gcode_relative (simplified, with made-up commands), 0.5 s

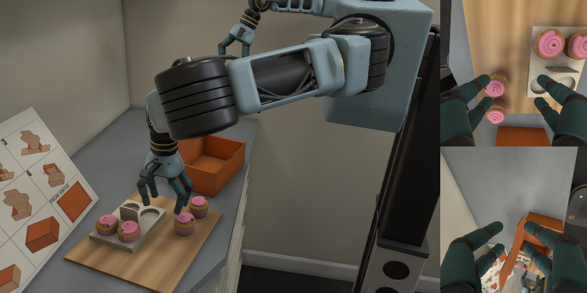R 478 -333 1165, 36 26 -90, -93 -1 -38, 28, tips 19 -22 131, 19 22 131, -19 21 131, -19 -21 131. L 426 227 964, 1 1 -100, 100 -1 1, 63, tips 19 40 131, 19 -40 131, -19 -40 131, -19 39 132. Base. Camera 71 848 1463, 30 -84 -45, -93 -35 3

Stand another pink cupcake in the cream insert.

T2 G91 G1 X-20.9 Y-11.9 Z0.5 A0.0 B0.0 C0.0 S63.6
